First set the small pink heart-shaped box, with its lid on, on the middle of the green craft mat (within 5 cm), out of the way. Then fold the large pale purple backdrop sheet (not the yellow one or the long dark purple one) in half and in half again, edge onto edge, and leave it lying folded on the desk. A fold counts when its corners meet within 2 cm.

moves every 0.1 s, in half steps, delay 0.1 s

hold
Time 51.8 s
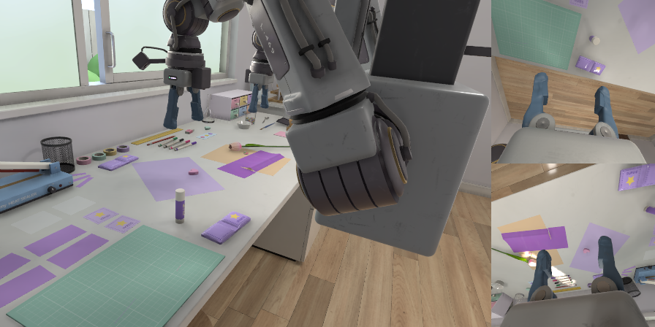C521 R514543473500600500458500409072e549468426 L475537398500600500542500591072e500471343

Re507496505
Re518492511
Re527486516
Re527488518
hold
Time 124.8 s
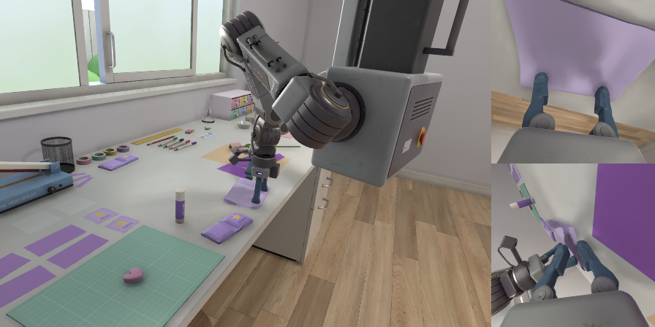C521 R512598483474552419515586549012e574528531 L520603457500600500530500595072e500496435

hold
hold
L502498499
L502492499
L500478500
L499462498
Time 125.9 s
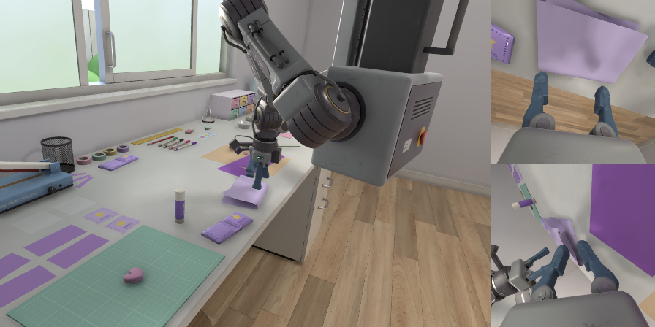C521 R513597486474552419516586549015e576527532 L519588453500600500530500595072e499486427

R510480531 L493422457
R507488519 L496452473
L498476486
hold
hold
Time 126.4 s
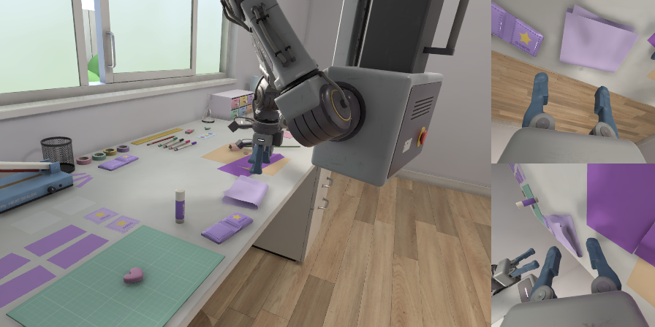C521 R514594491474552419516586549040e579524534 L518576447500600500530500595072e500476411

hold
R520496510504506498460 L499502507500480500488
R544492519505512497500 L496506515500456500500
R578488525507518497500 L495512527500424500500
R602488520509520496500 L493516537500398500500
R616492492511516495500 L491518542500382500500
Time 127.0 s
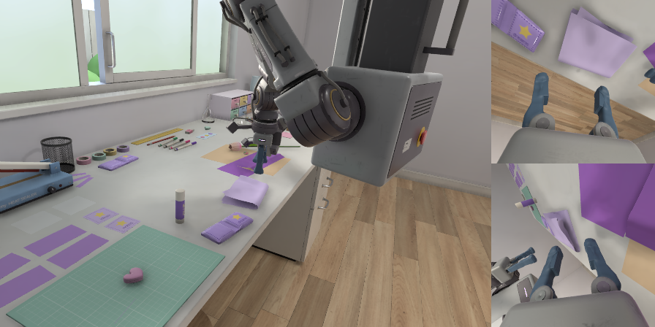C521 R522592494469555422520584551026e589518537 L518577449500600500504500600064e499478414

R620496459511510495500 L490520545500376500500
R620500435511504495500 L491528546501380502500
R617504425511500495500 L490536549501384502500
R603504432510498493500 L489544552501390502500e484552550
R583502445508498494500 L489550552500396500500
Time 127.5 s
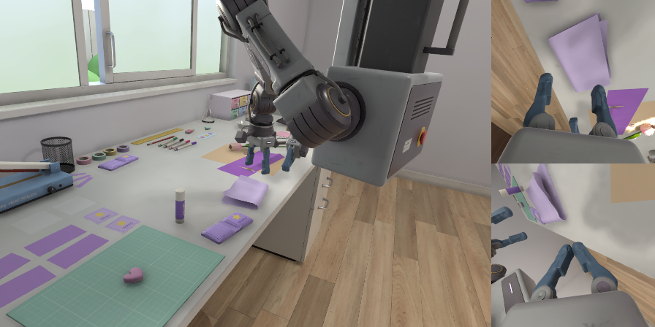C521 R543592487465561429526579555000e603512539 L516582458500600499434501575060e498483421

R550502465 L489556543500416500500
L492562530501440502500
R510500493 L497562517501466502500
L499558507
L499550503
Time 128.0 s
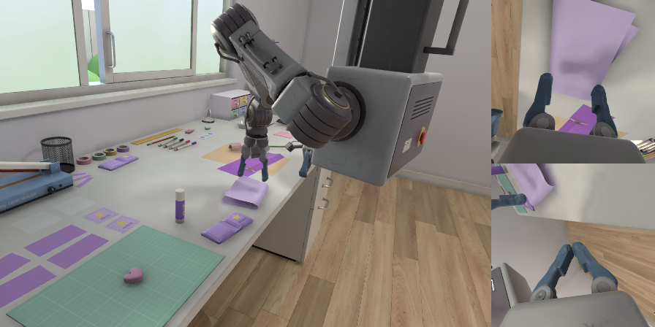C521 R554592479467564431527577558000e608511539 L514594466500600499404500528060e495496431

L500544500
L500536500
L500528500502504499500
L502516499502514499500
L505510496500528500500
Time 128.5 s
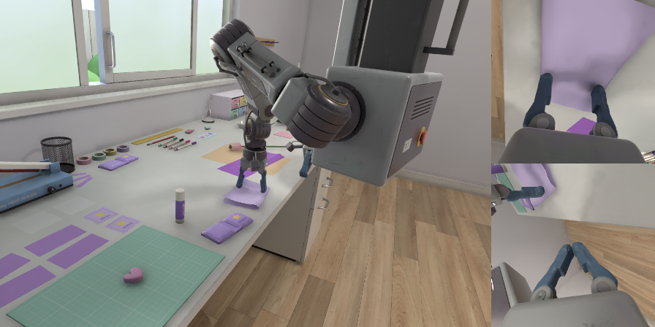C521 R554592479468564431527577558000e608511539 L514602466500600500404500527060e495501434

L512506492500544500500
L515506489500556500500
L518504487500564500500
L519504484500568500500
L523504483500568500500
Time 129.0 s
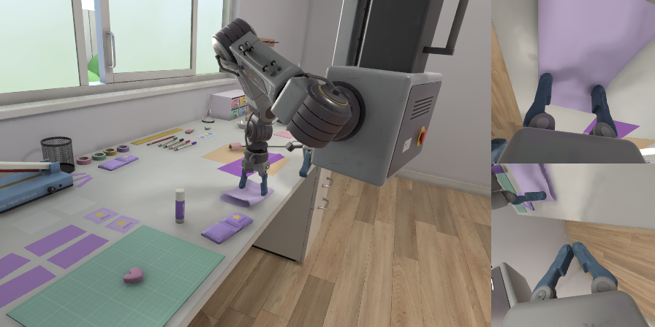C521 R554592479468564431527577558000e608511539 L516603465500600500416500554060e496500435

L525504482500568500500
L525504482500568500500
L526504481500568500500
L526504481498570501500
L527504478498570501500
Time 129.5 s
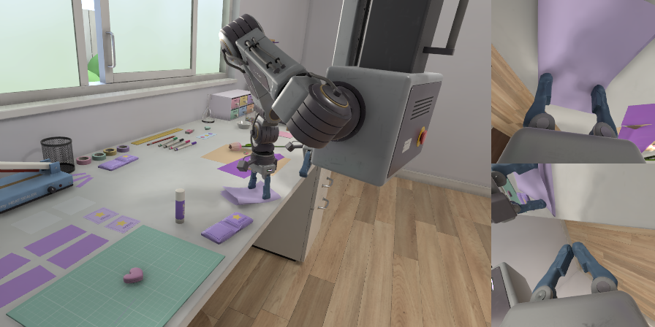C521 R554592479468564431527577558000e608511539 L520603462500600500449500586060e500497436

L527504478500570500500
L529504477500568500500
L529504477500568500500
L532504478500568500500
L532504478500568500500
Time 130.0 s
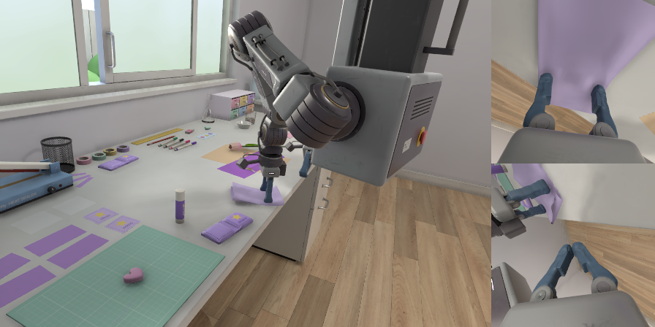C521 R554592479468564431527577558000e608511539 L526603458500600500499500600060e505495438

L531504477500568500500
L529504477500558500500e510504506
L525504482500546500500e495512504
L516504488499530498500
hold
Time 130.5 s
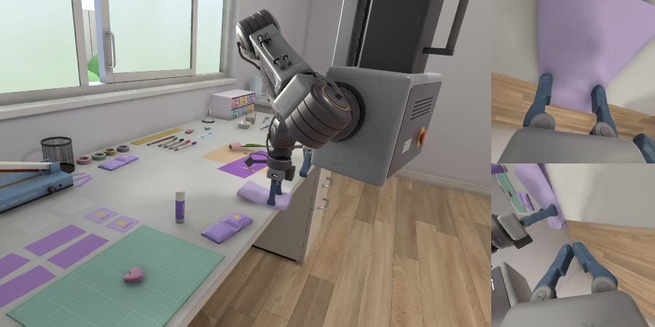C521 R554592479468564431527577558000e608511539 L531603454500600500538500592060e507495440

hold
L503504496500502500500
hold
hold
R492502477
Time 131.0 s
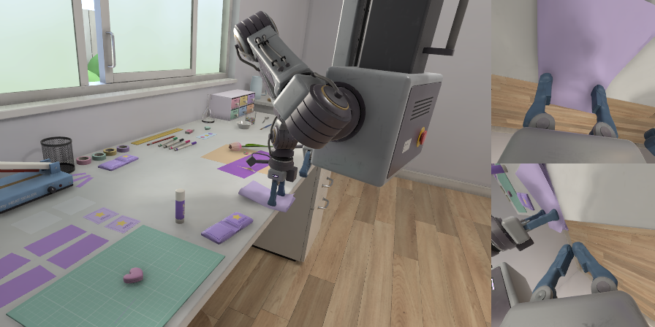C521 R554592479468564431527577558000e608511539 L532603454500600500543500590060e507495440

R480502454
R467504421 L503504496
R458506398
R458512394
R462518405
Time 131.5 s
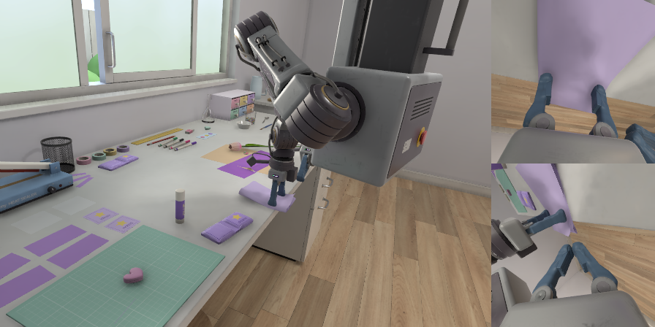C521 R549593467468565431527576559000e592515537 L532603454500600500543500590060e507495440

R475530434 L504504498
R484536461
R494542483
R497542495
R499538498
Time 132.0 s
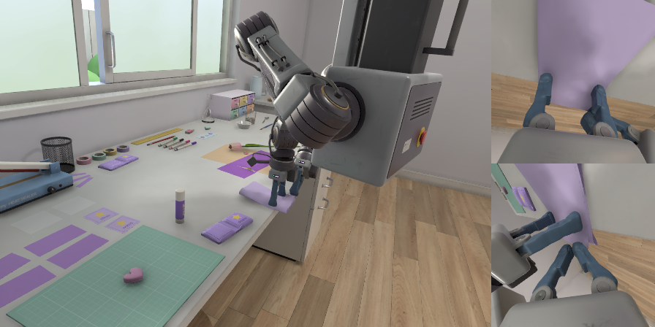C521 R544600456468564431527577558000e581523535 L532603453500600500543500590060e507495440

R498534501
R498528501
R498522501
R498514501
hold
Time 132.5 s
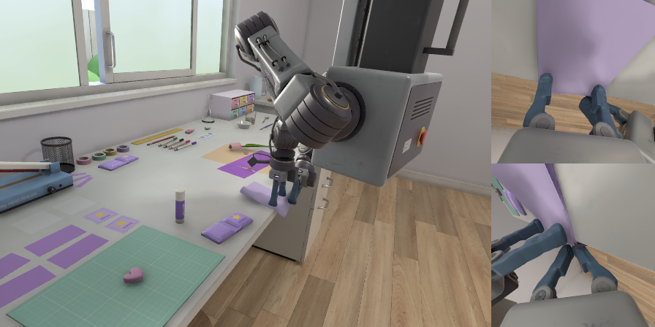C521 R544605456468564430527577558000e580527534 L533603453500600500543500590060e507495440

hold
hold
R504494500
R509484500
R517470508
R523458520498500501500 L500504500
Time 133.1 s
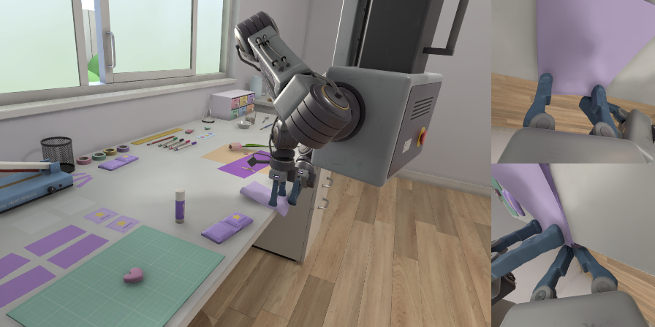C521 R544605456468564431527577558000e580527534 L533603453500600500543500590060e507495440

R527448543496500502500 L498504501
R525446563493500503540 L493504503
R512452587489500505500 L480504509
R492462605486498507500 L467504515
R462476611484498508500 L454504520
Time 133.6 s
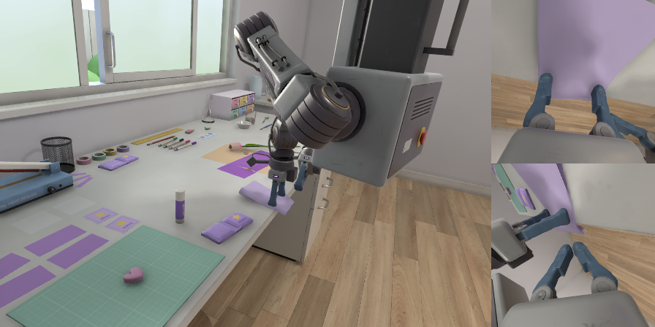C521 R549596466466562429526579556004e593518538 L532603454500600500543500590060e507495440

R437488605486498507500 L445504524
R429496584487500506500 L447502523
R434500562491500504500 L454500520
R456502538 L469490515
L484478508500500500512
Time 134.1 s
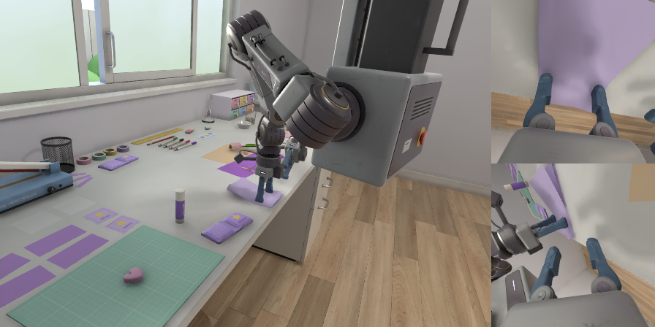C521 R538593485464553423522585548040e598517539 L523603458500600500543500590060e503495437

L491458500
R498500501 L494442492
L484426470
L473418448
L462414425
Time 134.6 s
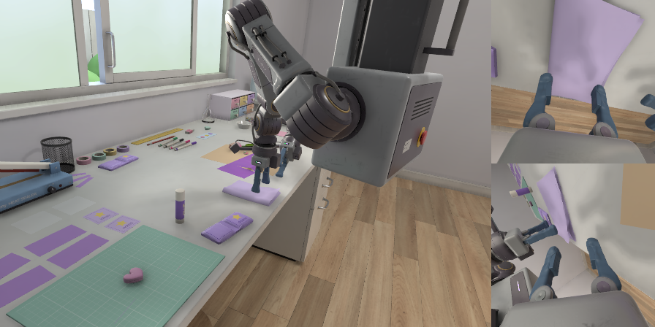C521 R536593487464552423522585547040e597518539 L520594458500600500543500590060e502488431

L459414413500500500500
L463426418
L470442432
L482464458
hold
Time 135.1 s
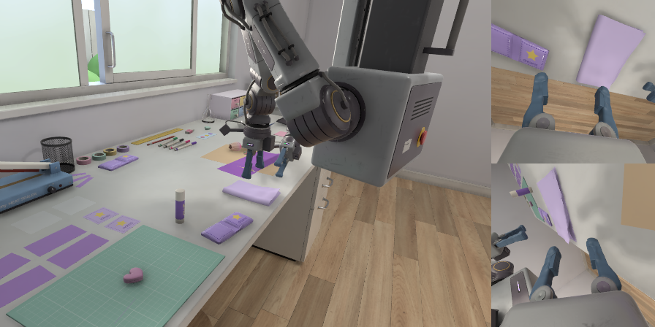C521 R536593487464552423522585547040e597518539 L512578443500600501542499591072e500475407

hold
hold
hold
R510500493502500499460 L509512514500500500488
R522498485504500498500 L522528532
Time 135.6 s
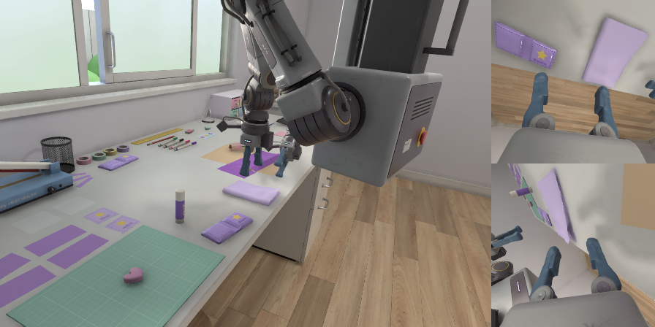C521 R536593487464552423522585548040e597518539 L511576440500600500542500591072e500474404

R536498474507500497500 L540550556
R548498466511500495500 L552566573
R554498459511500495500 L558576576
R553498457513500494500 L554582572
R541500456511500495500 L544582556
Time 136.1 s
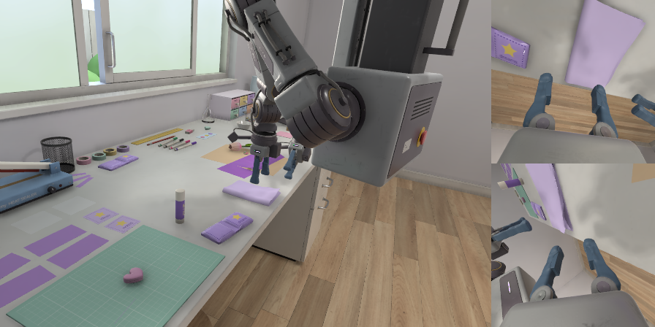C521 R545593480465558427525581553023e601514539 L520589453500600499543501591060e503483426

R530504455509500496500 L531578538
R516508455507498497500 L517564521
R511510457505500497500 L509550509
R507508463505500497500 L504536505
R504506471 L504524500
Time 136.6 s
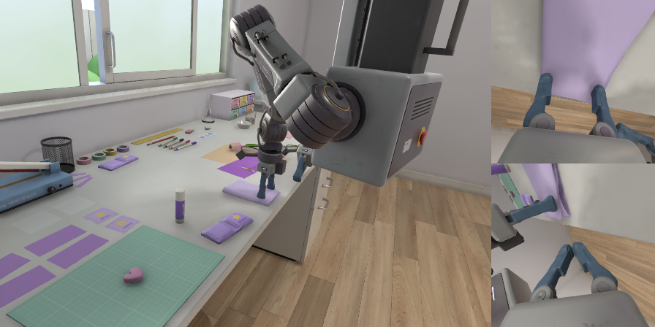C521 R549594472467563430527577557000e597514538 L525601458500600500543500591060e505493437

R503504483 L514514496
L522508490
L533504482
L542504480
L540504481e510508511
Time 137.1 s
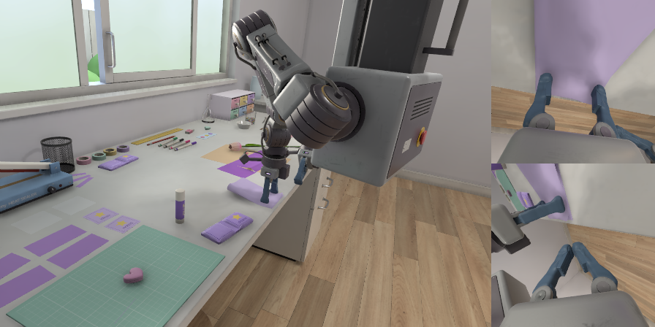C521 R549595470467564431527577558000e596514538 L528603457500600500543500590060e506495439

L533504485
L521504488
hold
hold
hold
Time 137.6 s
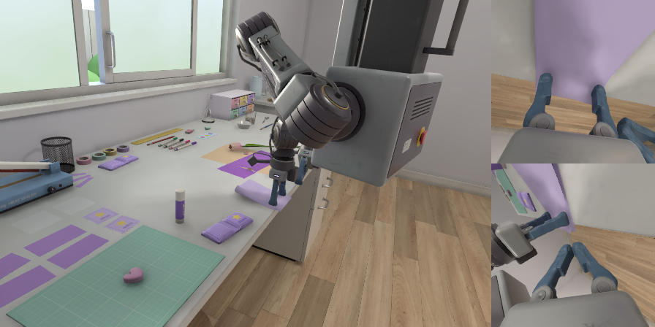C521 R549595470467564431527577558000e596514538 L533603455500600500543500590060e508495440

hold
R494502487
R487502473
R478506453
R473510444
R474516446
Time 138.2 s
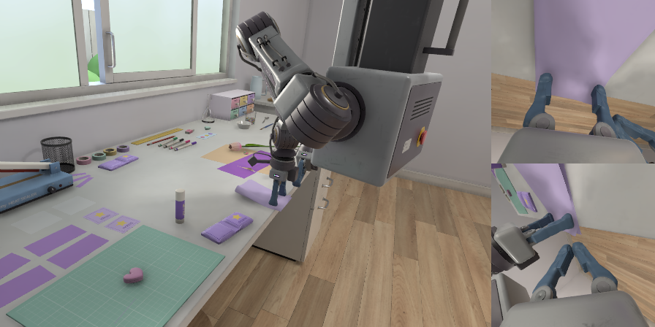C521 R547595465467564430527577558000e592516538 L533603454500600500543500590060e508495440

R479522457500500500500
R487528473
R495532485
R497532495
R499530498
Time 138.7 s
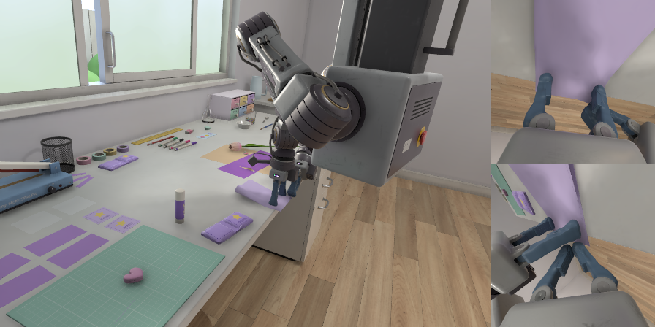C521 R543601458467564430527577558000e581523535 L533603454500600500543500590060e508495440

R497528499
R498524501
R498524501
R495520503
hold
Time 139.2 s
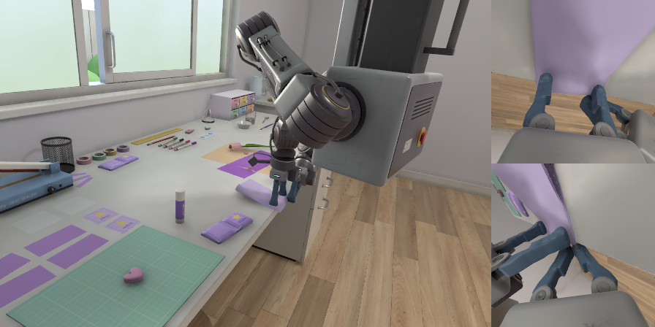C521 R543605458467564430527577558000e580526534 L533603454500600500543500590060e508495440

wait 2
R500500500
R506498499
R516490501
R525478506
R530464521498500501500 L498504501
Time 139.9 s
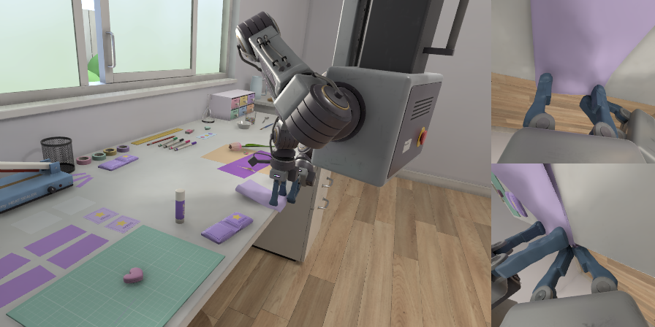C521 R544605458467564430527577558000e581526535 L533603454500600500542500591060e508495440

R530452539496500502540 L493504503
R521450563493500503540 L486504507
R509452580489500505540 L475504512
R489462594486500504540 L464504517
R472470600485498505540 L455504521
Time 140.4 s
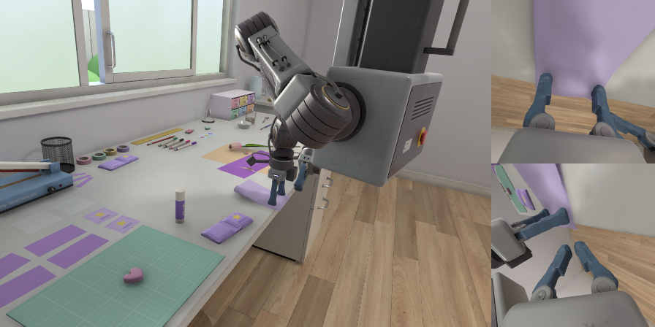C521 R549596467466561429526579556009e594517538 L532603455500600499542500591060e507495440

R445482595486498504533 L456502519
R427490583489498505500 L463498515
R423494565491500504500 L476488509
R435496549 L485474505501500502512
R459498530 L493456499
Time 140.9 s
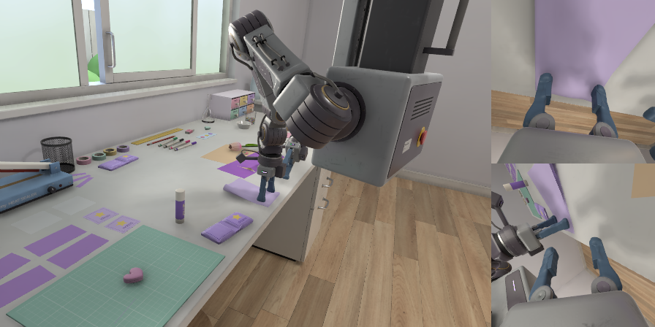C521 R538592485465554423523584549050e598516539 L524602458500600500542500591060e504495437

R480500514499500503500 L491438491
L478426468
L464420446
L452416426
L445418417
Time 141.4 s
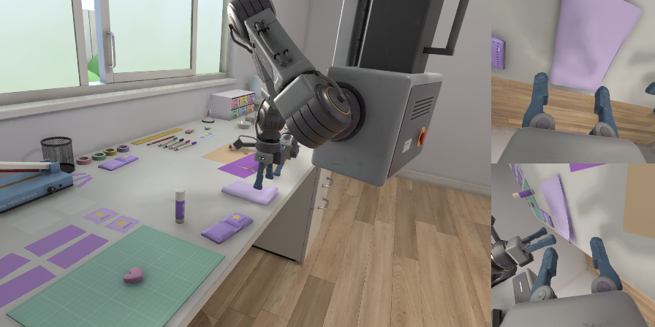C521 R533592488464552423522585547050e595517539 L521590455500600500542500591072e503484427

L451428424
L462444438
L477466460
hold
hold
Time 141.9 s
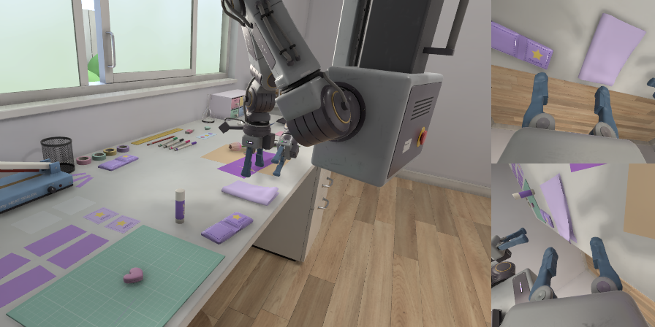C521 R533592488464552423522585547050e595517539 L512576441500600501543500591072e500474404

hold
hold
hold
hold
hold
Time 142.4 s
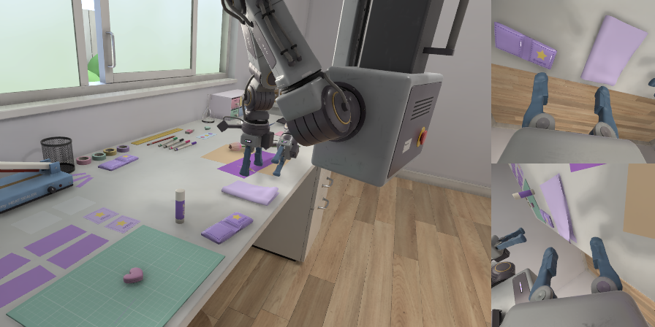C521 R533592488464552423522585547050e595517539 L511576440500600500542500591072e500474404

hold
hold
hold
hold
hold
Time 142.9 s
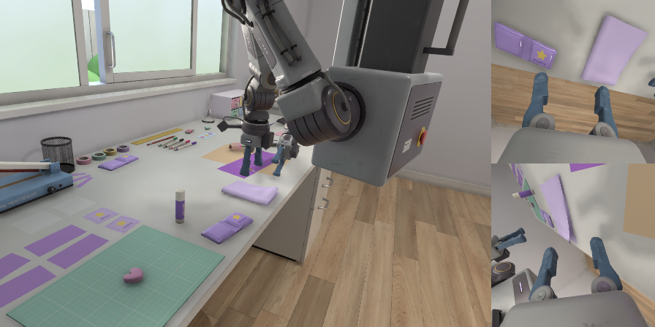C521 R533592488464552423522585547050e595517539 L511576440500600500542500591072e500474404

done
